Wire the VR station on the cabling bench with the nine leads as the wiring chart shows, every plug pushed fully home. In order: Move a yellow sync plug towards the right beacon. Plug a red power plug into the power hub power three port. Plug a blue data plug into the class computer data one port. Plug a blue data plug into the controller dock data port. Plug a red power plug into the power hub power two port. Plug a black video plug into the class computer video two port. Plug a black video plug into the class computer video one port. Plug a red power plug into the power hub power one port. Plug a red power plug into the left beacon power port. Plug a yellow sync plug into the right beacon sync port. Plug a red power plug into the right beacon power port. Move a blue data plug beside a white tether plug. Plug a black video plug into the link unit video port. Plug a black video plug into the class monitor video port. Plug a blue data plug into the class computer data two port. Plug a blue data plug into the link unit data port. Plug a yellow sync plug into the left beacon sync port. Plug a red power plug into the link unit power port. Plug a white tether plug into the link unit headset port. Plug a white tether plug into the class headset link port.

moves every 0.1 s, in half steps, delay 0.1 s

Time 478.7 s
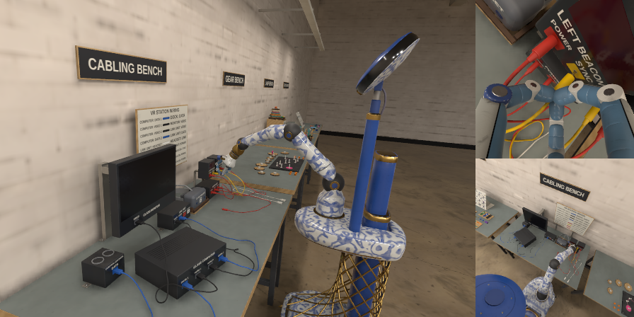C514 R478629684447583518495476597000t500492634i505504630m493507634e574549627

R496500501
R491500502
R487498504
R483498505
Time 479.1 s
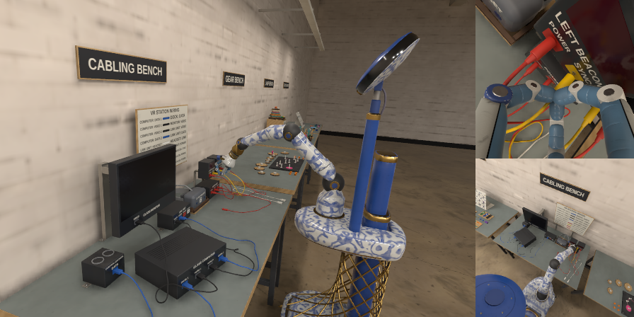C514 R478629684447583518495476597000t500493634i505504630m493507634e573550627

R480500507
R481500506
hold
hold
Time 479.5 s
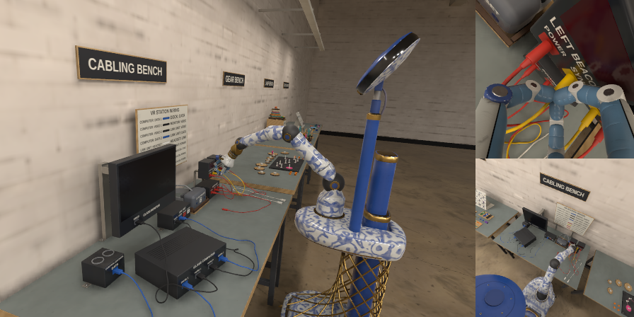C514 R476629684447583518495476597000t500493634i505504630m493507634e572551628

R496498501
R501498499
R503500497
hold
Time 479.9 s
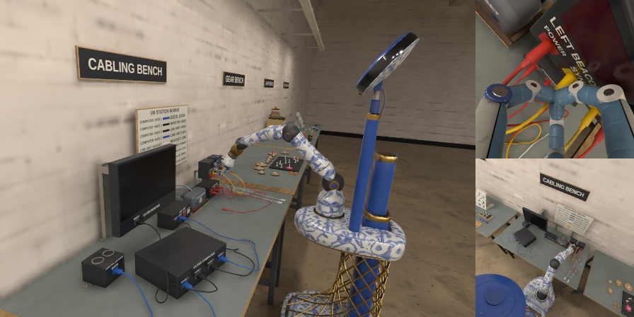C514 R476629684446582518495476597000t500493634i505504630m493507634e572550628

R501498499t500521481i479487478m526482470
Rt500519483i481488481m524483474
Rt500518485i483489483m522484476
R499498501t500511489i489493489m516488483
R494498503t500498496i502500497m502496493
R496498501t500488500i511505502m491502498
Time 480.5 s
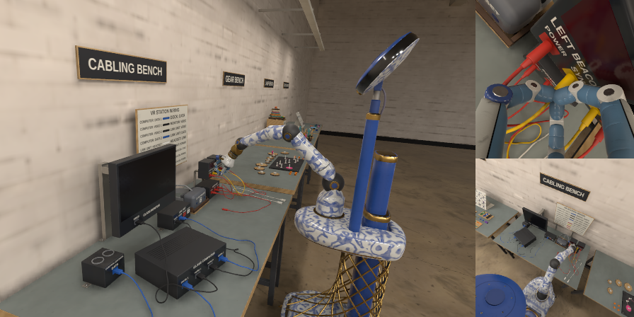C514 R476629684446583518495476597000t500492634i505504631m493507635e572550628

R501494499t500488501i512507503m489504499
R514476495t500490501m489505501
R528462489t500497499i508505502m495502500
R550460474499498499500t500500499i503502501m499501500
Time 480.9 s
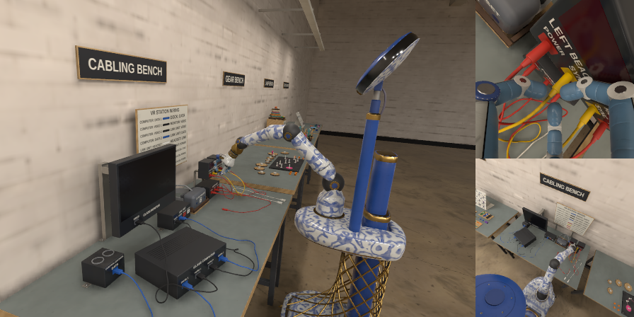C514 R477627684446582518495476597022t500480634i515509632m483509632e574549627

R567468461500498497500m501500500
R572494449i499499500
R568522441500498497500
R559540437502496496500
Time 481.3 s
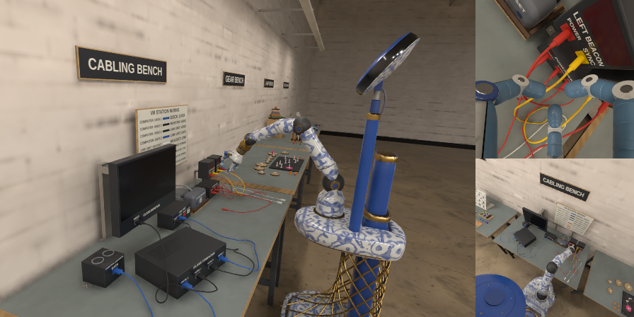C514 R490621676446582518494475597025t500480633i518510633m482510632e586539622

R552546432
R544552429500498497500
R538554428500496497500
R532556428
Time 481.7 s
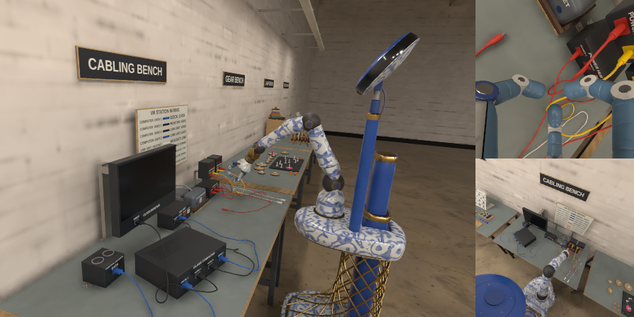C514 R502631661447583518492474596024t500480633i517510633m483510632e594534617

R527558428500498497500
R517562429502498496500
R502562434501496499500
R480558451501496499500
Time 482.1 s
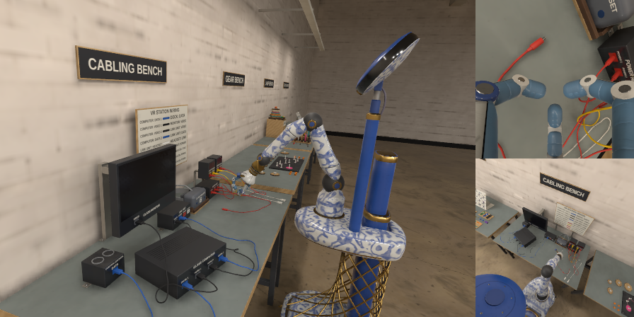C514 R508644646448584518490473596024t500480633i517510633m483510632e594534613

R465550473
R467542487
R482530498500498500500
R494516503
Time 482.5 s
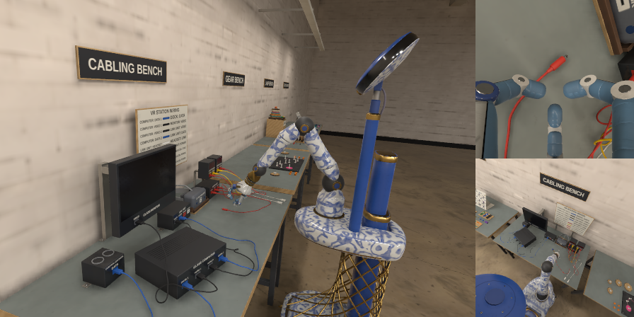C514 R502655638448584518488473595024t500480633i517510633m483510632e584539613

hold
hold
R500498500
R497500500
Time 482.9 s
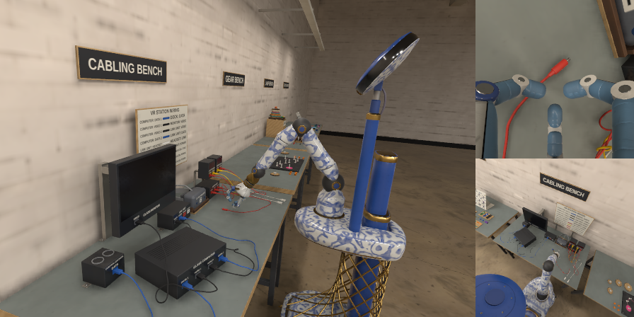C514 R501657638448584517487473595024t500480633i517510633m483510632e582540615

R486510502
R474520504
R468528507
R468530507500502500500
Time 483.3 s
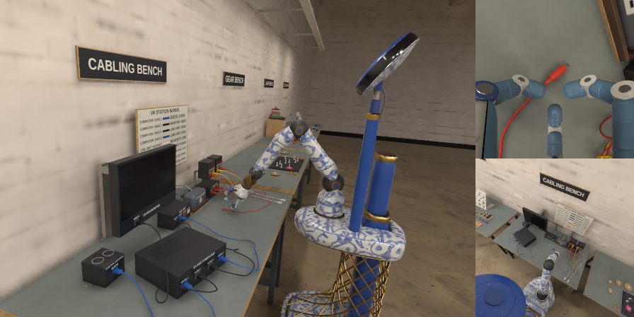C514 R497660639448584517487473595024t500480633i517510633m483510632e579543615

R480528505
R492522500
R500518500
R501516499
